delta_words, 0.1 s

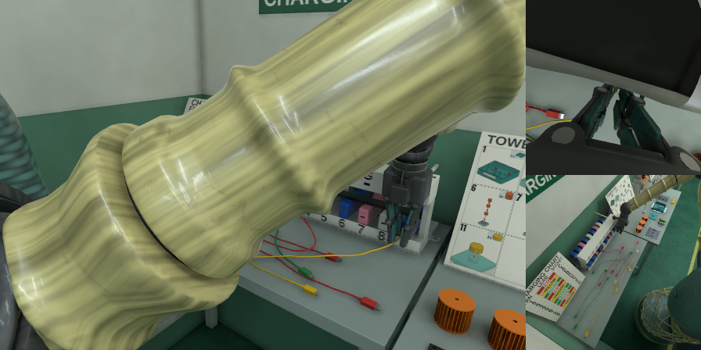R 299 369 670, 8 99 10, 80 -1 -60, 13. Base. Camera 435, 1 34 94, 100 -2 0

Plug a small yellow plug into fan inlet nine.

R left 2 tipaway 0 open 14 B500500500
